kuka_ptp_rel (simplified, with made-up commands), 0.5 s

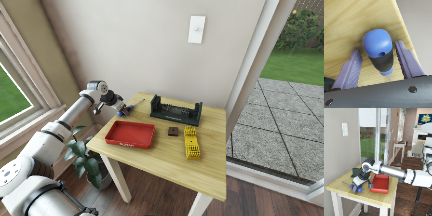R joints -54 86 80 85 86 74 21, 867 47 18, 29 -34 -89, 77 64 1, 51. Torso joints 500. Base. Head -14 38. Camera 253 -21 504, 76 -19 -62, -25 -97 0

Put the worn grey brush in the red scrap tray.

PTP_REL {A1 5.52, A2 8.32, A3 -3.53, A4 -0.49, A5 -4.18, A6 7.62, A7 3.97}
GRIP(56.5)
